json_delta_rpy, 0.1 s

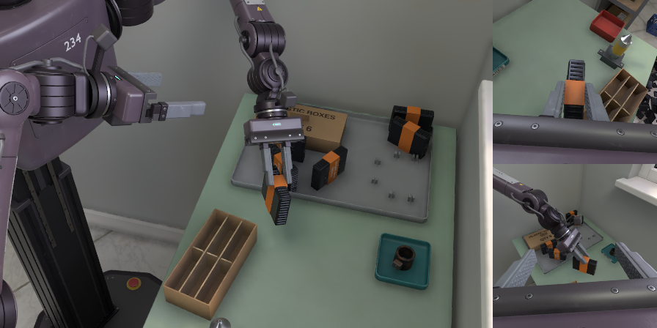R 327 65 478, 29 86 -42, 96 -26 13, 110. L 433 222 206, 52 -56 -64, -64 -75 14, 27. Base. Camera 832 -454 1052, -40 57 -72, 82 58 0

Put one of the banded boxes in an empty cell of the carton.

{"left": {"position": {"x": -4.1, "y": -12.5, "z": 1.2}, "rotation": {"roll": -0.1, "pitch": -0.3, "yaw": -3.8}, "grip": 0.21}}
